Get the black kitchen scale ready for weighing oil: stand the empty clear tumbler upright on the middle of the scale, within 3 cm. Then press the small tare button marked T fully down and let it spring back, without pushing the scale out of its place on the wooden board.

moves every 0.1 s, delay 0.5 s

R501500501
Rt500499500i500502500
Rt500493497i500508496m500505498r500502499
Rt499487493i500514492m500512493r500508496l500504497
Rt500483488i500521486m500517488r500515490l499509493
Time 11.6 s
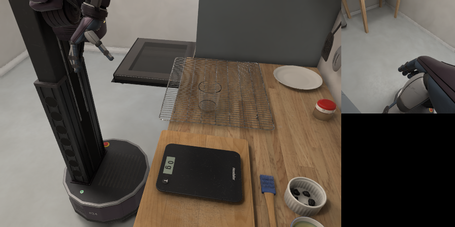C539 R452581406532589469405531492081t513490603i518589604m503590605r489590602l476588586e405503419

Rt499486489i500515489r500516489l498515486
Rt499491492i500511491m500510492l498513488
Rt501496496i500506494r500508494
Rt501498498i500502497
Rl499503496
R505500501499496500500
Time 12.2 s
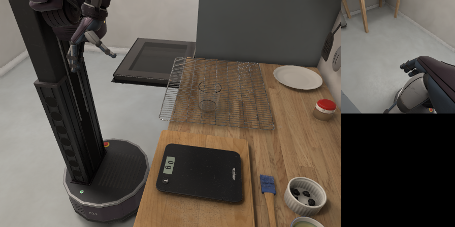C539 R453581406532590469405531492081t512475595i518604597m503603597r489600596l476592583e405503419

R512502501498491499500l499503496
R523505502497483499500
R532507502496477499500
R538508502496473498500l499503496
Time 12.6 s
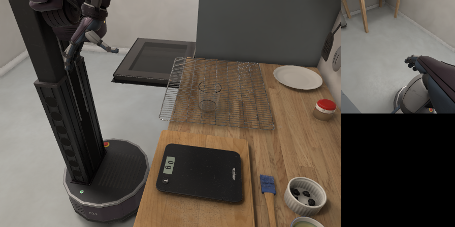C539 R453581406532589469405531492081t513469589i518611590m503610591r489611588l475601575e405503419

R539508503496471498500
R539508504495470498500
R539508505494470498500
R539508506494470497500e518514485
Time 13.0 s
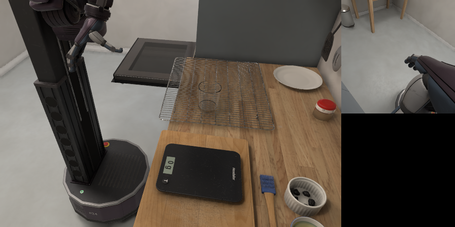C539 R458583406537588472408532477081t513469589i518610590m503610591r489611588l475602573e410504417

R538508507494470497500e516516484
R537508508494470497500
R536508510494471497500e517512490
R536508512494470497500e515518485
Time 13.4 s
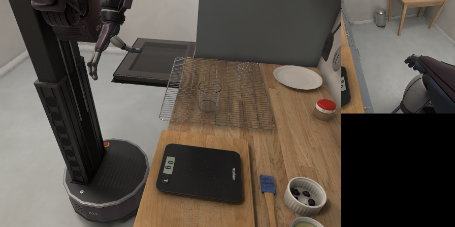C539 R472585407547587482421531447081t513469589i518610590m503610591r489611588l474603572e417505415

R535508513493470497500e513519485
R533508512493471497500e513516489
R532508514493471496500
R531508515493471496500
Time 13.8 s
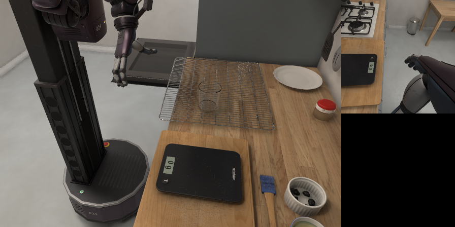C539 R488589410554584497454527416081t513469589i518610590m503610591r489611588l474604572e426511409

R530508517492471496500
R529508517492471496500
R528508517492471496500
R527509517492471495500
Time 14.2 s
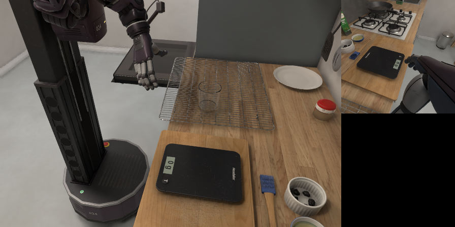C539 R502592415555582511490520402081t513469589i518610590m503610591r489611588l474604572e432517405

R525508517492472495500
R522507516493476495500
R518505514494480496500e507517492
R511504509496487497500e502516491
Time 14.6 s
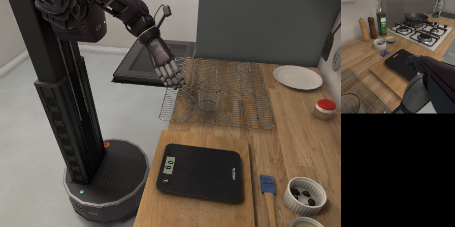C539 R513596422552582524529510405081t513469589i518610590m503610591r489611588l474604571e438521404

hold
hold
hold
hold
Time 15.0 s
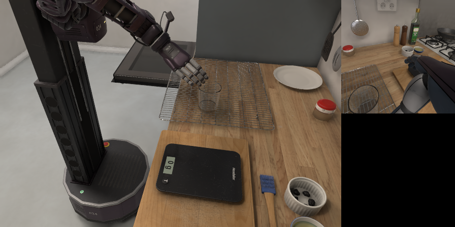C539 R521599427547582533558499418081t513469589i518610590m503610591r489611588l474604571e441525402

hold
hold
R500499502
hold
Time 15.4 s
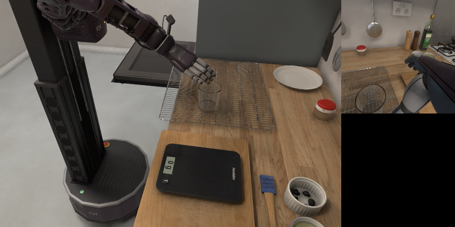C539 R524600429545582535567495426081t513469589i518610590m503610591r489611588l474604571e442529400

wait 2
R501501502t500500501i500498501m500499501r500498501l501499501
R506509505499500501500t500505504i500494504m500495504r500494504l502495505
R513520509498499502500i500495504l502495505
R521533514497499504500t500504503m500495504r500495504l501497504e536521507
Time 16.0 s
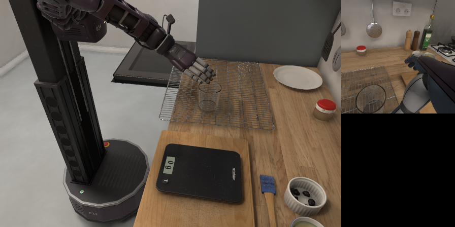C539 R524600430546582535567495426081t513469589i518610590m503610591r489611588l474604571e442529400

R526541517497499504500t500502502i500497503m500495504r500496503e543527511
R525541517497499504500i500496503r500497503e542527514
R521538516t500502502e537524516
R515530514t500503502r500499501e527521512
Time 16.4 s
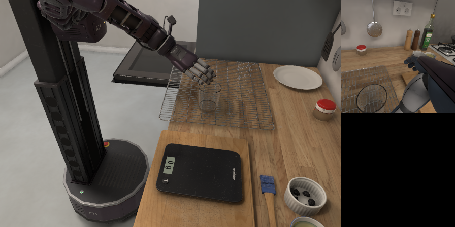C539 R526602431545582535567495426081t513471591i518607592m503607593r489608590l476600575e444529401

R510523510t500504503i500497502m500498501e518518508
R505512506t500501501i500500501m501500500e510511505
Rt500504502i500498501m500499500e504505502
Rt500500499i500501500m500501500
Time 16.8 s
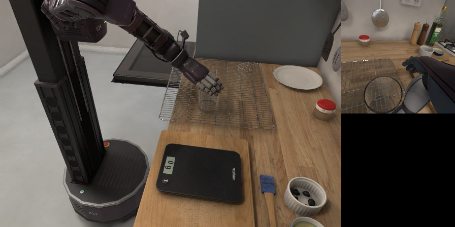C539 R536619437539586532568496427081t513475594i518602596m503602598r489603595l476598577e463540407

R499499501
Rt500499499i500501499m500501500
Rt500504503i500492504m500494503r500495503l500496504
Ri500493504
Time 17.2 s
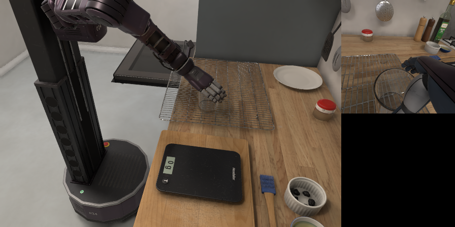C539 R539625439540586532568496427081t513478597i517601598m504601598r490602595l476599577e468544409

Ri500495503m500494503r500495503l500496504
Ri500496503m500496503r500496503l500496503
Rt500501501i500496503m500496503r500496503l500494505
Rt500502501i500494503m500496503r500495503l500492505
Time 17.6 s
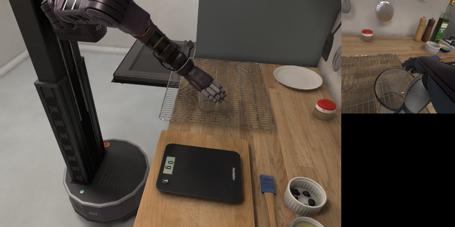C539 R539625439540586532568496427081t512479597i517599598m503601599r490601595l476598578e468544409

Rt500502501i500493503m500495502r500494503
Rt500504502m500494501r500494502l500496502
Rt500505503i501500500m500494501r500495501l500495503
Ri500502499m500494500r500495500l500495502
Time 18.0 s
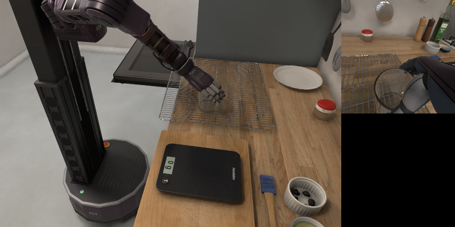C539 R539625439540586532568496427081t512483600i517594602m504595603r490596599l476593582e468544409

Rt501500500m500495500r500496500l500495502
Rm500495500r500496500l500498501
Rm500495500r500495500l500491501
Rm500495500l500492501
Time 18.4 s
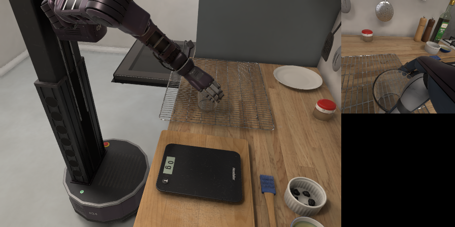C539 R539625439540586532568496427081t512486601i518587605m504587605r490588602l477582589e468544409

Rt499501500m500495500r500495500
Rm500495500r500495500l500495500
Rm500495500r500495500l500495500
Rt500509503i500497501m500499500r500499500l500509499
Rt500521505i500491502m500497500
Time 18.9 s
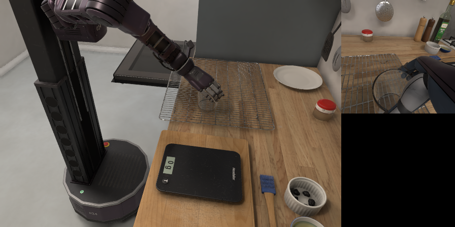C539 R539625439540586532568496427081t514485601i518587605m504580605r490582602l477573592e468544409

Rt501532505i500485503m500493499
R500494500t501531503i499484503m500490499
R500484499t501529503i499483503
R499476495500501500500
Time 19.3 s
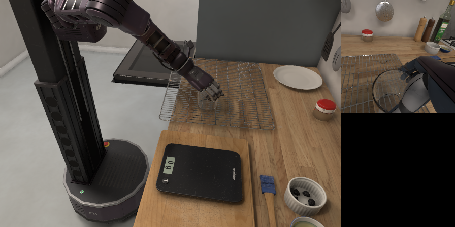C539 R539625439540586532568496427081t513485601i518587605m504576605r490576602l477566592e468544409

R496474489500503500500t502527503m500489499
R495479488500503500500
R497487492
hold
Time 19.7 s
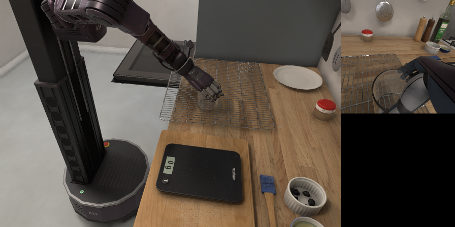C539 R539624439540586532568496427077t512492603i518585605m503577605r490577602l477578591e467543409

hold
hold
hold
hold
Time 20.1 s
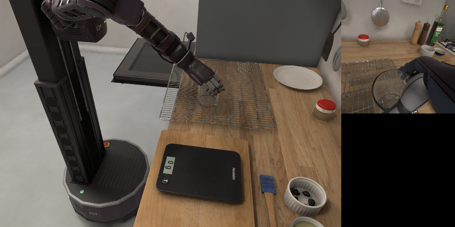C539 R538616436541586531566496425077t512491603i518585606m503577605r490577602l477578591e463538408

hold
R498498502
hold
hold
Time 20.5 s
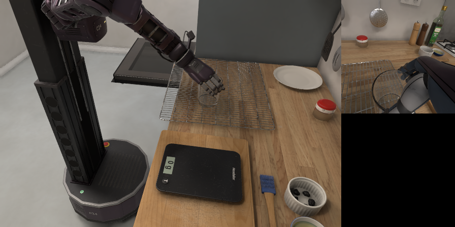C539 R538615435541586531566496425077t512491603i517585606m503577605r490577602l477578591e462537408

hold
R497497491499503500500
R495495479499505500500t503527503m500490499
R492492465500508500500
R489490455500510500500
R488490449500511500500
R488492447500512500500
